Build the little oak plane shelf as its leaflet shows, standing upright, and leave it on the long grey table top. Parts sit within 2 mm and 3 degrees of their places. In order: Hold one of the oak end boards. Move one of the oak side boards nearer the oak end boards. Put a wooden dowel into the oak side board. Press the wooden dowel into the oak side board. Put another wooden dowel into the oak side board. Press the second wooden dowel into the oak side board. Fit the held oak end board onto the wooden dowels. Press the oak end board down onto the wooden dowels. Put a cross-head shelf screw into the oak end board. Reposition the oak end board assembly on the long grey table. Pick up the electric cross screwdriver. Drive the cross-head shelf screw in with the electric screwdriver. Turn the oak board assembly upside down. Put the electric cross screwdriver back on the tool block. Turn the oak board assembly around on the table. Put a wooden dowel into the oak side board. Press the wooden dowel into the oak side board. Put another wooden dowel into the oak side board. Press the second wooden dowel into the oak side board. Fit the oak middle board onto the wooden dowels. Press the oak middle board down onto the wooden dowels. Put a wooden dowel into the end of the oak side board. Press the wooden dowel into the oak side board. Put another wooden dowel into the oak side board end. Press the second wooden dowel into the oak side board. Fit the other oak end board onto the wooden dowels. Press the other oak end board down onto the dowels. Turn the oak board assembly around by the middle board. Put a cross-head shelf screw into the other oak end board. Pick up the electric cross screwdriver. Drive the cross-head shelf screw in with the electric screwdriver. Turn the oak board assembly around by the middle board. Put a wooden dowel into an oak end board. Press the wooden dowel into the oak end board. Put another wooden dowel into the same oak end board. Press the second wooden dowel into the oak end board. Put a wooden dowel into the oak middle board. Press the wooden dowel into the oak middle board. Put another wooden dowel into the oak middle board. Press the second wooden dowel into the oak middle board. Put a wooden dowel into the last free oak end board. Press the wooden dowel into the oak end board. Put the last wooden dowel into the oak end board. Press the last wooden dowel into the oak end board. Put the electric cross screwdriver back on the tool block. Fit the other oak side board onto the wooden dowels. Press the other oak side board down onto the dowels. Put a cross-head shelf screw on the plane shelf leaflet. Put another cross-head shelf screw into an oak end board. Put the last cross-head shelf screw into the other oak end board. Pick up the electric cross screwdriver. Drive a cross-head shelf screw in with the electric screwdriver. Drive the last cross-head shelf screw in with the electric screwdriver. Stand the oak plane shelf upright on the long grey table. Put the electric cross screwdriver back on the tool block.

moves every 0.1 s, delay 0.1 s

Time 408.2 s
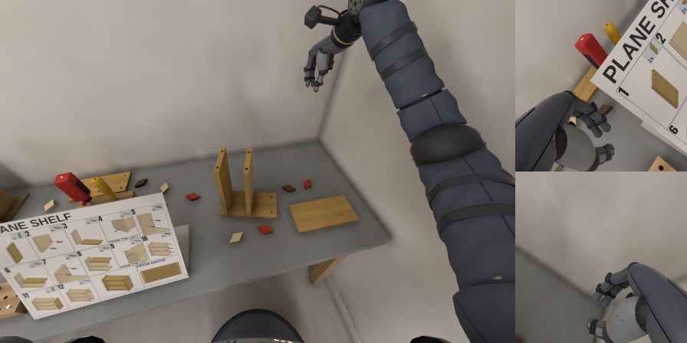C547 R542556390500600500476500597021t515529625i524564625m506565626r490540566l478539560e584553312 L321622291500600500485500401015t515468625i524438625m506438625r490460566l479461560e365564211 E500547

L502535458500487500500
L502536458500486500500
L502535459500486500500
L502531464500489500500
